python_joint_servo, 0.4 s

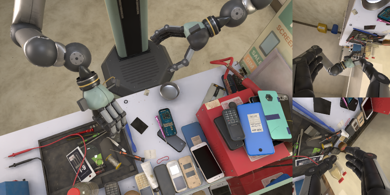R joints 20 35 -10 119 -72 -58 57, 611 -241 165, 73 10 -67, 46 65 60, 22, tips 0 -21 145, 23 19 147, 0 19 147, -23 19 147. L joints 30 38 -29 119 -69 5 -30, 440 -8 213, 1 -90 -43, 99 7 -13, 97, tips 0 58 145, 23 -57 146, 0 -57 146, -23 -57 146. Torso joints 710. Camera 784 -180 772, -36 11 -93, 32 95 -1
right.servo_j([0.354, 0.618, -0.174, 2.071, -1.256, -1.009, 0.991])
right.gripper.move(0.022)
right.move_thumb(0.000, -0.021, 0.145)
right.move_index(0.023, 0.019, 0.147)
right.move_middle(0.000, 0.019, 0.147)
right.move_ring(-0.023, 0.019, 0.147)
left.servo_j([0.516, 0.657, -0.500, 2.072, -1.200, 0.092, -0.523])
left.gripper.move(0.097)
left.move_thumb(0.000, 0.058, 0.145)
left.move_index(0.023, -0.057, 0.146)
left.move_middle(0.000, -0.057, 0.146)
left.move_ring(-0.023, -0.057, 0.146)
torso.move(0.710)

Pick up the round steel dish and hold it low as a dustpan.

right.servo_j([0.584, 0.688, -0.464, 1.912, -1.292, -0.966, 0.826])
right.gripper.move(0.024)
right.move_thumb(0.000, -0.022, 0.145)
right.move_index(0.023, 0.020, 0.147)
right.move_middle(0.000, 0.020, 0.147)
right.move_ring(-0.023, 0.020, 0.147)
left.servo_j([0.703, 0.652, -0.721, 2.056, -1.235, -0.022, -0.861])
left.gripper.move(0.098)
left.move_thumb(0.000, 0.058, 0.144)
